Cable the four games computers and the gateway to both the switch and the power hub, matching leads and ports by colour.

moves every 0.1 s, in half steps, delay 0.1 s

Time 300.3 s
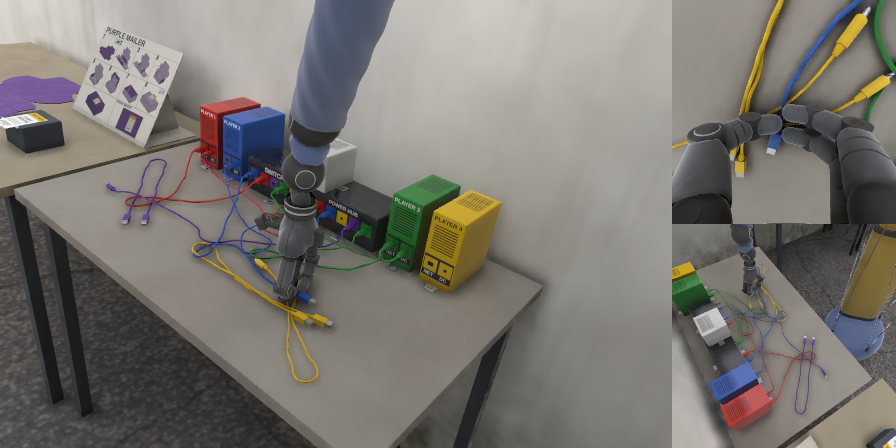C530 R496665472500600500532500595000t500486660i515506661m485509661e509494403

Rt500516491i500491493m500488494
R498494499t500515490i500490493m500488493
R498490499t500514491i500489493m500488493
R499484497t500512492i500490494m500489494
R499480497t500510494i500492496m500491495
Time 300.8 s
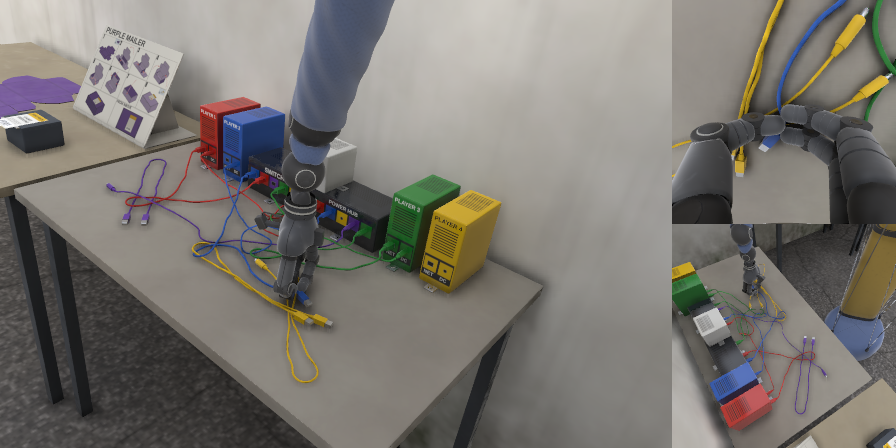C530 R496665472500600500532500595000t500490658i515505659m485506660e509493403

R499472497t500508495i500494497m500493496
R498466499t500506497i500496498m500495497
R496462499t500503498i500497499m500497498
R498462499
R499466497t500503499i500498499m500497499
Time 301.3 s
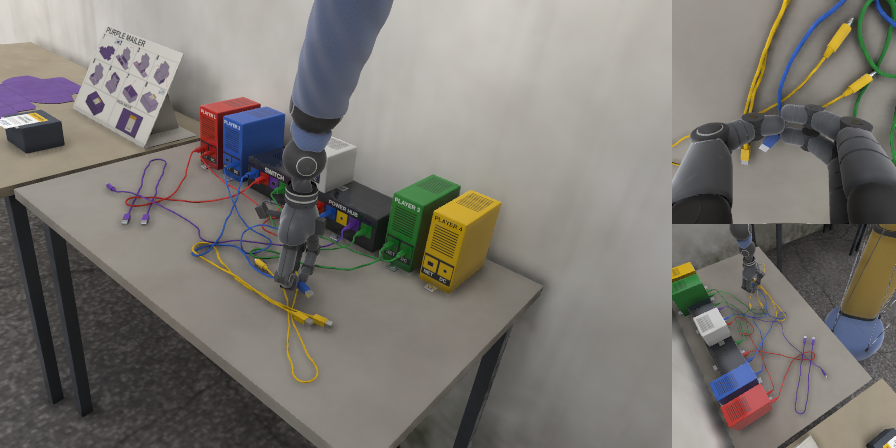C530 R496658472500600500532500595000t500489658i515506660m485506660e509490399

R499474497
R498482499t500504498i500497498m500497498
Rm500497498
hold
hold
